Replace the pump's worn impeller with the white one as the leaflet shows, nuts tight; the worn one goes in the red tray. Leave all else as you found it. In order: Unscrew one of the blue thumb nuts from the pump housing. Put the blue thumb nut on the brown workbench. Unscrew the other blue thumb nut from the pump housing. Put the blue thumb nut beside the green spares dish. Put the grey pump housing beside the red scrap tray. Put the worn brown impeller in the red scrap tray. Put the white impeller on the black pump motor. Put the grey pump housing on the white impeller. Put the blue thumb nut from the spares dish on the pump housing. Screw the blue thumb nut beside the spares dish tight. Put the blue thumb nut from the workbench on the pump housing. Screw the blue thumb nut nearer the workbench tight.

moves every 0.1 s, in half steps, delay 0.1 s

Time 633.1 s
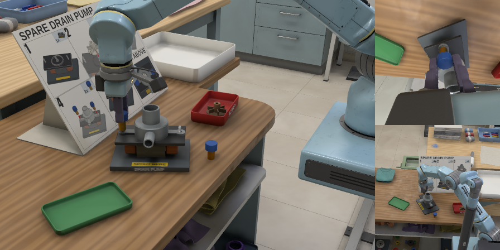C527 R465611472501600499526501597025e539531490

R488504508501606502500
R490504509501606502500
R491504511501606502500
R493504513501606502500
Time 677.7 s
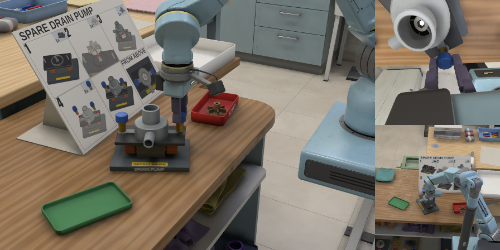C527 R495611472501600499545501590025e558512491

R490500507503604501500
R492500509503604501500
R493500511503604501500
R495500512503604501500
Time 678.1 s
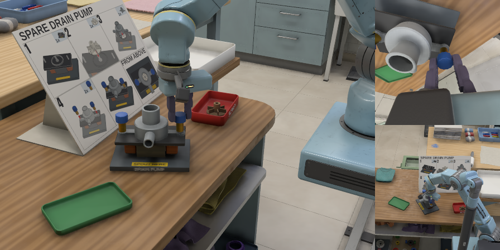C527 R493611473500600499595500531025e559513484

R499500511501604502500
R502500512501604502500
R503500510501604502500
R505500509501604502500
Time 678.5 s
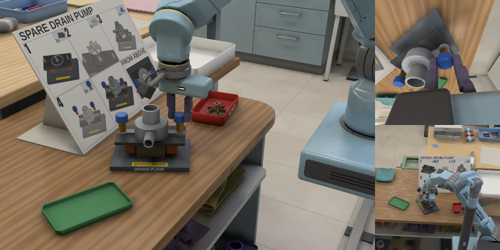C527 R493611476500600500588500453025e561515477

R506500506501594502500
R503500503503556501500
hold
hold
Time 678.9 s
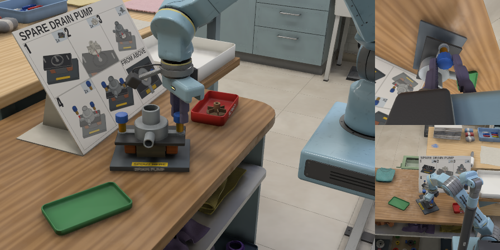C527 R495612477501600500551499414025e563517470

R498500501501500502512
hold
R498500501503498501500
hold
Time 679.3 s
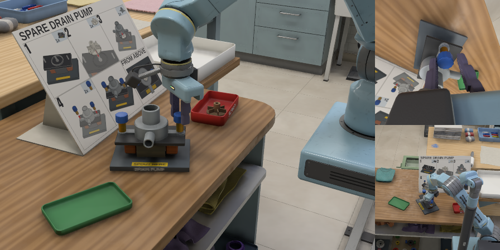C527 R494611477500600500550500414033e563517470

hold
R497500499500470500500
R489500499500426500500
R486500496499400498500
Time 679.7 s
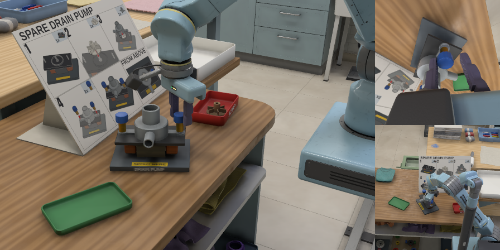C527 R494611477500600500565501424037e563517471

R488500489499392498500
R495500485500390500500
R499500484502390499500
R501500485501392497500
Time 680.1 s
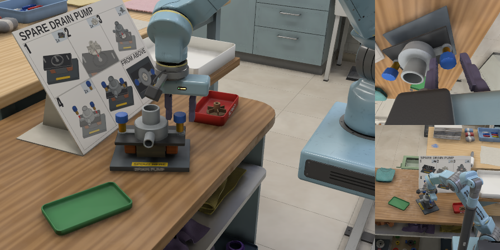C527 R492612474499600500600501496037e560515479

R503500484499392498500
R507500487499392498500e495494525
R511500488500392500500
R513500489500390500500
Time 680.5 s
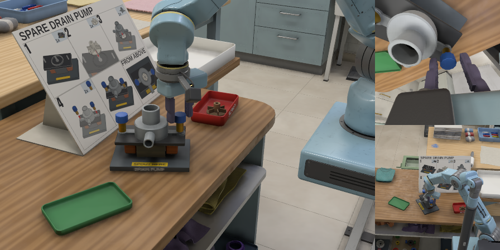C527 R493611472500600500571500571037e558513486

R515500493500390500500
R516500497501392497500
R516500499501392497500
R516500503500392500500
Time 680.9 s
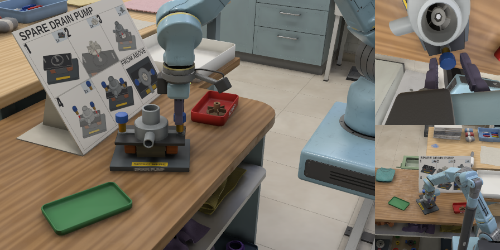C527 R496611470500600500495500600037e557512493

R514500506500392500500
R513498508500390500500
R512500511499392498500
R509500514500392500500
